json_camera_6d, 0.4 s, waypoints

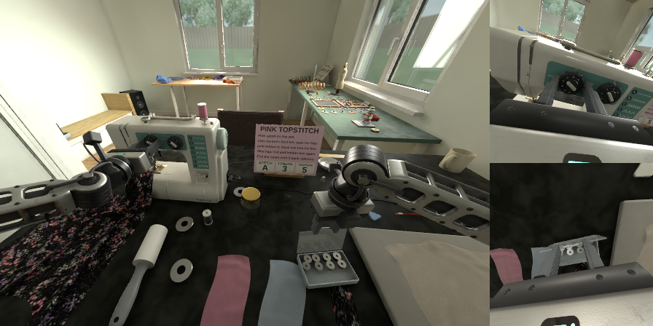R 206 167 418, -1 77 64, 100 -5 7, 42. L -296 -61 510, 10 -56 82, 99 -1 -13, 47. Base. Head 6 34. Camera 479, 0 -82 -57
{"right": {"position": [0.206, 0.167, 0.418], "rotation": [-0.086, -0.634, 0.769, 0.996, -0.047, 0.072], "gripper": 0.042}, "left": {"position": [-0.296, -0.061, 0.510], "rotation": [-0.083, -0.829, -0.554, 0.991, -0.012, -0.131], "gripper": 0.047}, "base": [0.000, 0.000, 0.000], "head": [0.100, 0.601]}

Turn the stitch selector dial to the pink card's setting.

{"right": {"position": [0.206, 0.167, 0.418], "rotation": [-0.085, -0.633, 0.769, 0.996, -0.047, 0.072], "gripper": 0.042}, "left": {"position": [-0.298, -0.062, 0.510], "rotation": [-0.583, -0.701, -0.410, 0.806, -0.435, -0.401], "gripper": 0.037}, "base": [0.000, 0.000, 0.000], "head": [0.100, 0.599]}
